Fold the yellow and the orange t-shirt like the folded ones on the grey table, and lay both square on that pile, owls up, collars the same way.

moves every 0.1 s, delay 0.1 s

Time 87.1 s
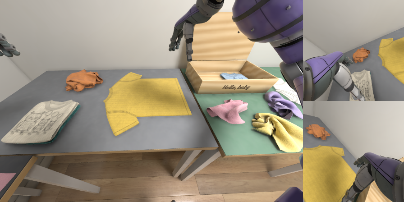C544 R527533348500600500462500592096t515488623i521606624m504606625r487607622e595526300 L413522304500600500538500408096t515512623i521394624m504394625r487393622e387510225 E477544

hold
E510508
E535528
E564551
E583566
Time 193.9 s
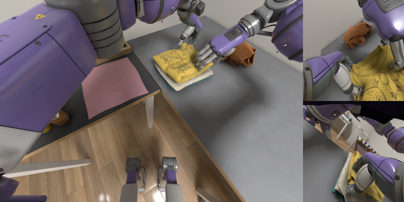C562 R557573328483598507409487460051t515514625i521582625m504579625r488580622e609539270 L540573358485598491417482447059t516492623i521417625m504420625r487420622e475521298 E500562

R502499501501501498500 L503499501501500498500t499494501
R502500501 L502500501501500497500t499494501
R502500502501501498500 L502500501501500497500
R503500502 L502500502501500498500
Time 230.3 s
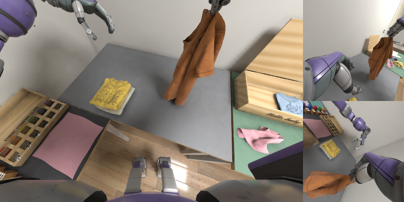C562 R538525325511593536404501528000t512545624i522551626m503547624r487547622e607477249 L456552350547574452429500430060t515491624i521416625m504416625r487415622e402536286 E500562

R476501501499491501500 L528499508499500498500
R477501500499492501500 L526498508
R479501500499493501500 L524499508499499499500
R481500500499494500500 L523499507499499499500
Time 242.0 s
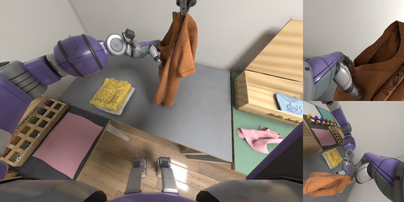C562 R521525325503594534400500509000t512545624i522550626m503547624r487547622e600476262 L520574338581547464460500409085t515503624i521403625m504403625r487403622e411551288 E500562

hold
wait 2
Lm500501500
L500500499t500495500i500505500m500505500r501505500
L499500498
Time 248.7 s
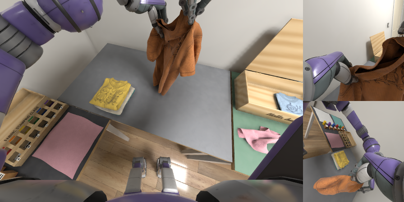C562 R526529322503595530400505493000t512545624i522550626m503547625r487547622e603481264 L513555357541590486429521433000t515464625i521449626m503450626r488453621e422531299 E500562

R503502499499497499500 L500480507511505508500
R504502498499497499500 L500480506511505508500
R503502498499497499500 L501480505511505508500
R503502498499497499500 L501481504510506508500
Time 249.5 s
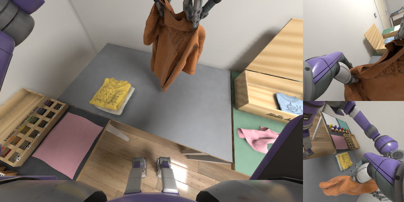C562 R529530321503596528401508485000t512545624i522550626m503547625r487547622e604483265 L512540363519598509415521452000t515464626i521449626m503451625r488453621e428518302 E500562

R502501498499498500500 L501486500507504505500
R502501499499498500500 L502488500507503505500
R502501500 L502489500506503504500
R502501499500499499500 L502491499504503504500e502490498
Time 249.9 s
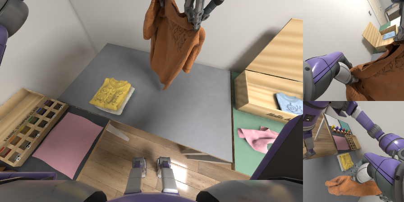C562 R529531320503596527402508482000t512546624i522550626m503547625r487547622e605483265 L513534363512597519411519458000t516464626i521449626m503451625r488453621e430514302 E500562

hold
L500498500501500501500
hold
hold
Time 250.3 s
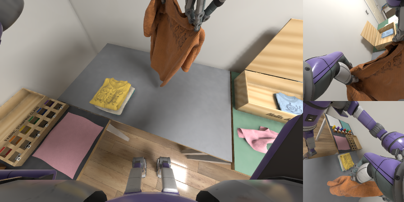C562 R530532320503596527402509481000t512546624i522550626m503548625r487547622e605484265 L513532363509597523409517461000t516464626i521449626m503451625r488453621e431511302 E500562

R500500500
L500499499
hold
hold
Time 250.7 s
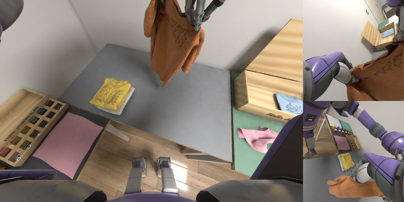C562 R530532320503596527402509481000t512546624i522550626m503548625r487547622e605484265 L513532363509597523410517461000t516464626i521449626m503451625r488453621e431511302 E500562

hold
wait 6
L500500500500501500500
R500500500499499500500 L500500500501502500500
L500500500503504500500
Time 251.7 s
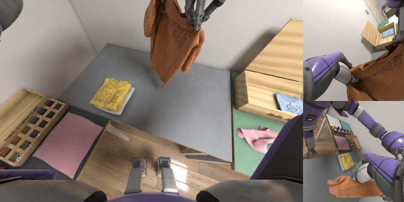C562 R530532320503596527402509481000t512546624i522550626m503548625r487547622e605484265 L513532363509597523409517461000t516464626i521449626m503451625r488453621e431511302 E500562

R500500501498500500500 L500500500504506500500
R500500501498500499500 L499500500505507500500
R500500500498500499500 L499501500506508500500
R500500500497500500500 L499501500506509500500
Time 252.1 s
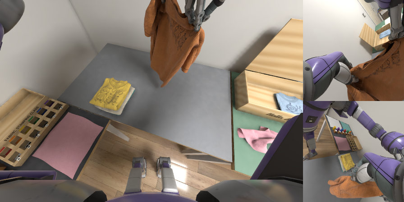C562 R530532320504597525402509480000t512546624i522550626m503548625r487547622e604484266 L513532363511596527407519469000t516464626i521449626m503451625r488453621e430513302 E500562

R500500500497500500500 L499500499507509501500
R500500500497499499500 L499500499507510501500
R500499500497499499500 L499500499507511500500
R500500501497500499500 L499500500507511500500
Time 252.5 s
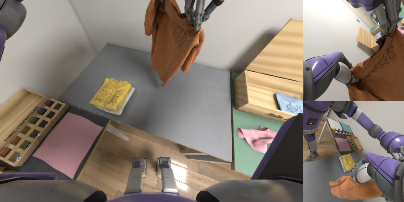C562 R530532320504598521403509479000t512546624i522550626m503548625r487547622e603483267 L513532363514593535404520483000t516464626i521449626m503451625r488453621e428515301 E500562

R499500501497500499500 L500501500508511500500
R500500500497500499500e498503505 L500501500508511501500
R500500500497500500500e500506506 L499501500508510501500
R500500500497500500500e500506506 L499500500507510500500
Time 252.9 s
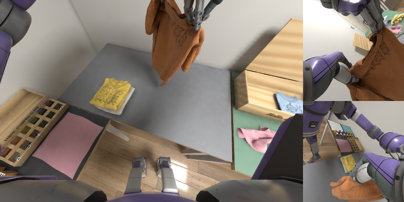C562 R530531320505598517403509479000t512546623i522550626m503548625r487547622e602483269 L513532364520589542402521502000t516464626i521449626m503451625r488453621e427518301 E500562

R500499501497500499500 L499499500507510500500
R500501500497499499500 L499502500506509500500
R500500500 L499501500506509500500
R500500500498500500500 L499501500505508501500
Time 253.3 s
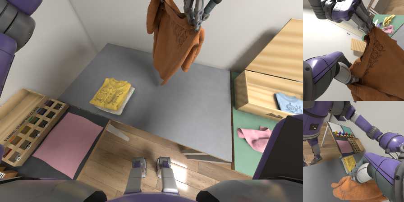C562 R530532321506599513403509478000t512546623i522550626m503548625r487547622e601485271 L513532364526584548404520517000t516464626i521449626m503451625r488453621e427521301 E500562

R500500500498500499500 L500500500505506501500
R500500500498500499500e499503504 L500500500504505500500
hold
hold
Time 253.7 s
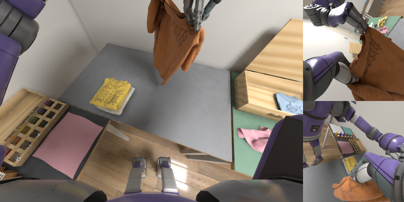C562 R530532320507599511403509477000t512546623i522550626m503548625r487547622e600485272 L513532364530581551405518527000t516464626i521449626m503451625r488453621e427523302 E500562

hold
hold
hold
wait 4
R503500499501502502500 L503500499500502500500
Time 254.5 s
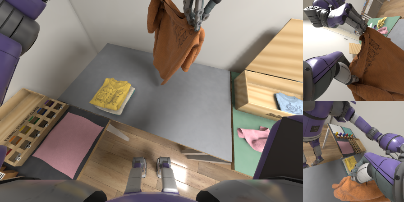C562 R530532320507599511403509477000t512546623i522550626m503548625r487547622e600486272 L513532364530581551406518528000t516464626i521449626m503451625r488453621e427523302 E500562

R507500498502504504500 L507500499501503500500
R510500497502506506500 L510500498501505500500
R512500497503507507500 L511499498501505500500
R513500497504508508500 L513500498501506499500
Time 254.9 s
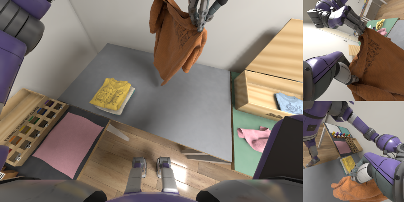C562 R532532320501599513401503483000t512546623i522550626m503548625r487547622e604488269 L516532363533580550407518533000t516464625i521449626m503451625r488453621e429523302 E500562

R514500496504508508500 L515500498501507499500e513498504
R515500495504509509500 L516500498501508500500
R516500495504510510500 L517499498501508500500
R517500495505510511500 L518500497501508499500
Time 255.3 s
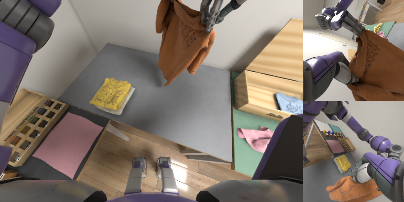C562 R538532318491598520400492496000t512546623i522550626m503548625r487547622e613494260 L522532362538579547411518543000t516464625i521449626m503451625r488453621e435523304 E500562

R517500495505511511500 L518501497501508499500
R517501495505511511500 L518501498502508499500
R518501494505511511500 L519500497502509499500
R518501494505511511500 L520500497501509499500
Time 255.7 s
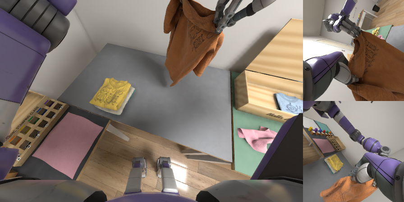C562 R545532317480594529403476510000t512546623i522550626m503548625r487547622e622505249 L530532361545578544417518553000t516464625i521449626m503451625r488453621e443523305 E500562

R518500494505511511500 L519500497501509499500
R517500495505511510500 L518500498501509499500
R516501495505511510500 L517500498502508500500
R515501495505510509500 L517500498502507500500
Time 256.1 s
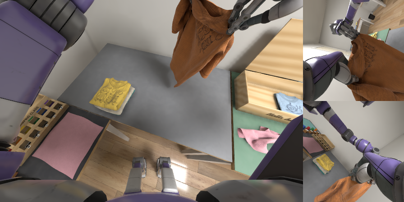C562 R551532315471587540411461522000t512546623i522550626m503548625r487547622e626519236 L538532360551577538425518564000t516464625i521449626m503451625r488453621e452522306 E500562

R514501496504509509500 L516500498501507500500
R513501496504508508500 L514500498501507499500
R511501496503507507500 L512499498501506499500e520488497
R509500497503506506500 L510500499501504500500e517488497
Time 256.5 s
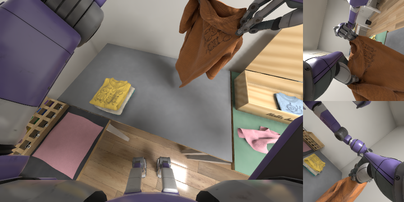C562 R557532314466581549420448530000t512546623i522550626m503548625r487547622e627532227 L544532359556576534432518571000t516464625i521449626m503451625r488453621e463519305 E500562

R507500498503505505500 L508499499501503500500e515489497
R505501499 L505501499500502500500e511495498
R502500499500501501500 Le505498500
hold
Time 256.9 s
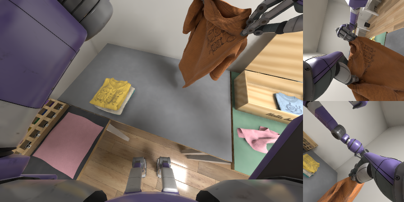C562 R559532313465577553425443533000t512546623i522550626m503548625r487547622e625539222 L547532358557576532435517574000t516464625i521449626m503451625r488453621e468516304 E500562

hold
hold
hold
hold
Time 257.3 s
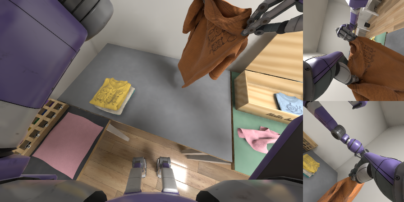C562 R559532313465577553425443533000t512546623i522550626m503548625r487547622e625539222 L547532358557576532435517574000t516464625i521449626m503451625r488453621e469516304 E500562

hold
hold
hold
hold
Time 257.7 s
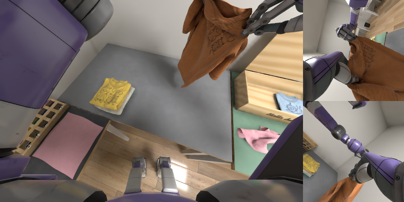C562 R559532313465577553425443533000t512546623i522550626m503548625r487547622e625539222 L547532358557576532435517574000t516464625i521449626m503451625r488453621e469516304 E500562

hold
hold
hold
hold
Re499506502
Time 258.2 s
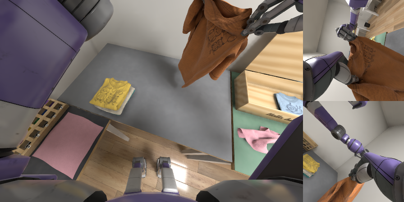C562 R559532313465577553425443533000t512546623i522550626m503548625r487547622e625539222 L547532358557576532435517574000t516464625i521449626m503451625r488453621e469516304 E500562

Re498514505
Re496519509
Re495521511
Re494522512
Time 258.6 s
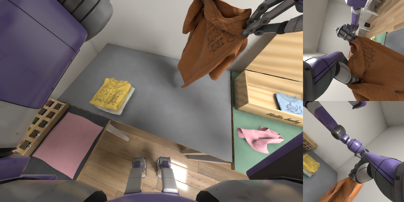C562 R559532313465577553425443533000t512546623i522550626m503548625r487547622e625543224 L547532358557576533435517574000t516464625i521449626m503451625r488453621e469516304 E500562

Re492524514
Re491526516
Re488527519
Re486528521
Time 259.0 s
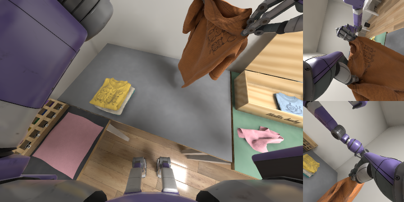C562 R559532313465577553425443533000t512546623i522550626m503548625r487547622e621553229 L547532358557576532435517574000t516464625i521449626m503451625r488453621e469516304 E500562

Re484527523
Re481528526
Re478527529
Re477524529
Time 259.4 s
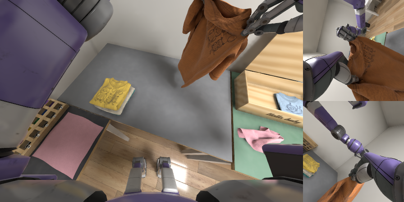C562 R559532313464577553425443533000t512546623i522550626m503548625r487547622e615565239 L547532358557576533435517574000t516464625i521449626m503451625r488453621e469516304 E500562

hold
Re493505508
hold
R500500500
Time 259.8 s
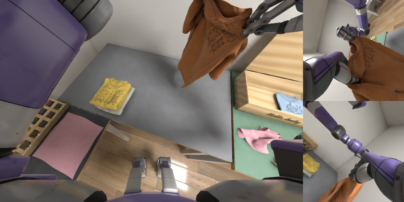C562 R559532313465577553425443533000t512546623i522550626m503548625r487547622e608571247 L547532358557576533435517574000t516464625i521449626m503451625r488453621e469516304 E500562

hold
hold
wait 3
B501500497
B503501487
